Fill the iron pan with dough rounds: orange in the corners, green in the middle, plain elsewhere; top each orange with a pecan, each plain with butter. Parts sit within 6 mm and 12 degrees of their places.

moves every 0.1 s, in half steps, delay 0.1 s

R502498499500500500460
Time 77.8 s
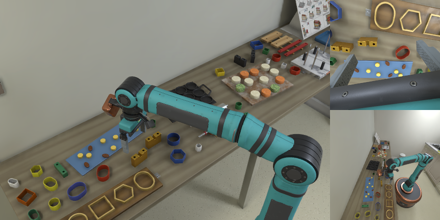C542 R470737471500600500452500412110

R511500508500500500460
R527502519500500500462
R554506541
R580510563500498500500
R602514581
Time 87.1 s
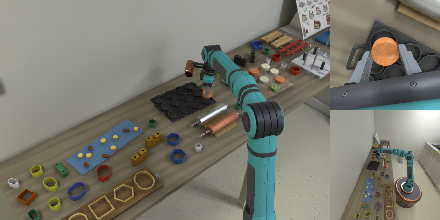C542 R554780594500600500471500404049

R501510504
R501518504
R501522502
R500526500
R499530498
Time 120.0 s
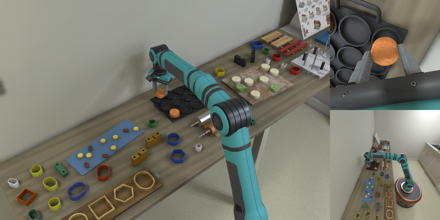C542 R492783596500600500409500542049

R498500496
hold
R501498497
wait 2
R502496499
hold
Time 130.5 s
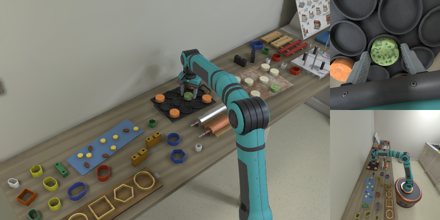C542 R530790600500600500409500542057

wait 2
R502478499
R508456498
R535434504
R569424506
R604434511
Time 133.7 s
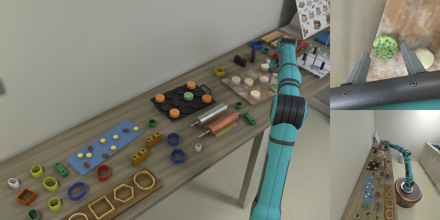C542 R647783615500600500409500542057

hold
hold
R499512498
R499524498
R499532498
R499528498
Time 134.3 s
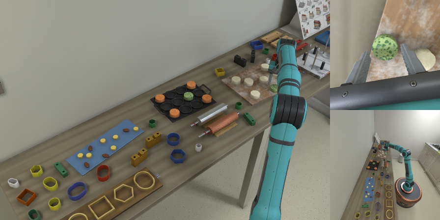C542 R647786615500600500409500542057

hold
R501506497
R501500497
R501498497501500502491
hold
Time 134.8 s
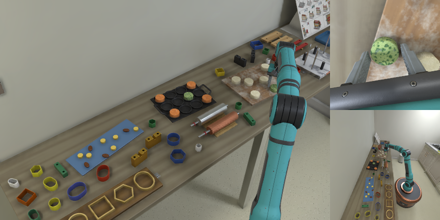C542 R647788615500600500409500542048

hold
hold
R501478497502500499500
R497458497
R475432494
R448418487
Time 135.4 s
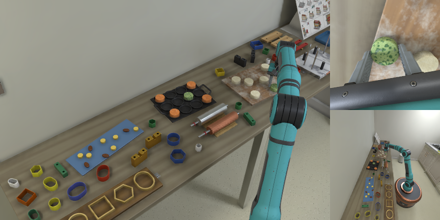C542 R647786615500600500409500542049

R412426482
R385444477
R366464473
R358480471
R356490471
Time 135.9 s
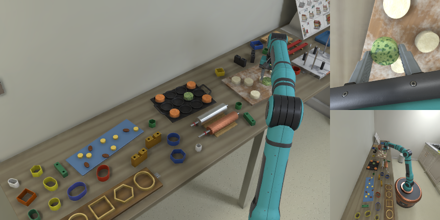C542 R628774611500600501409500542049

R356494471
R356496471
R356496471
R354496471
R354496471
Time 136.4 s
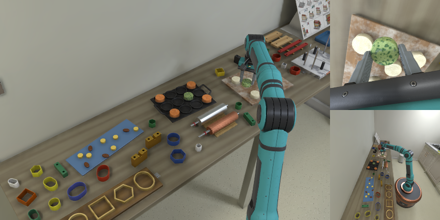C542 R599773606500600501409500542049

R354496471
R356496471
R356498471
R356496471
R355496469
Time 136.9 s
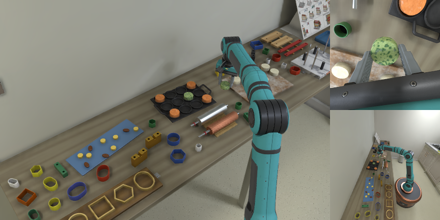C542 R571773601500600501409500542049

R355496469
R355496469
R356498471
R354502472
R357510473
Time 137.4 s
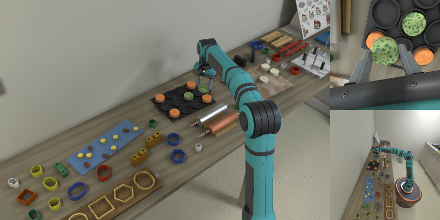C542 R542773596500600501409500542049

R363524472
R375538475
R407548480
R440550486
R472536491
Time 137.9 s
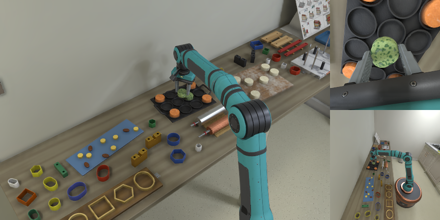C542 R518780591500600501409500542049

hold
R496504497
hold
hold
hold
